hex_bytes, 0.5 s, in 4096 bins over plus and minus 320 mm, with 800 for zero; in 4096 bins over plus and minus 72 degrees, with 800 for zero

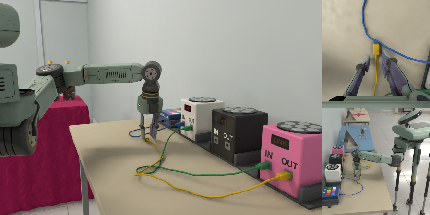R -52 304 1074, -8 98 16, 91 0 42, 30. Base. Camera 340, 0 18 98, 100 0 0

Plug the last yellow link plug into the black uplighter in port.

83D7FA852800800800C00800800800
